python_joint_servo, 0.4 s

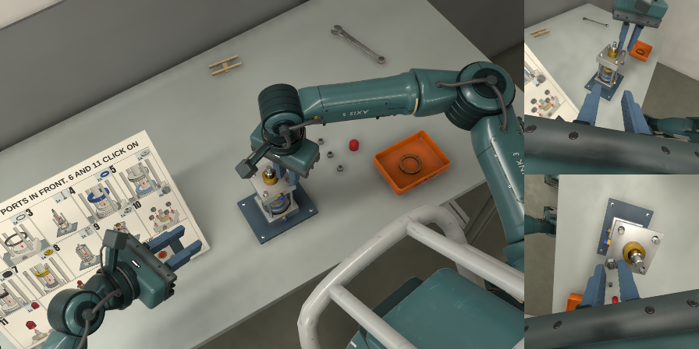R joints 100 19 -88 88 -80 95 -49, 466 -36 169, 0 1 -100, 88 48 1, 18. L joints 89 81 -81 122 -49 44 -43, 418 180 228, 31 -83 -47, -94 -35 -1, 30. Torso joints 336. Base. Camera 43 138 1019, 46 -14 -88, -47 -88 -11
right.servo_j([1.752, 0.335, -1.541, 1.542, -1.400, 1.652, -0.852])
right.gripper.move(0.018)
left.servo_j([1.549, 1.421, -1.421, 2.134, -0.857, 0.771, -0.754])
left.gripper.move(0.030)
torso.move(0.336)
base.move(0.000, 0.000, 0.000)

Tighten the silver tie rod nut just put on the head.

right.servo_j([1.716, 0.327, -1.494, 1.537, -1.436, 1.692, -1.752])
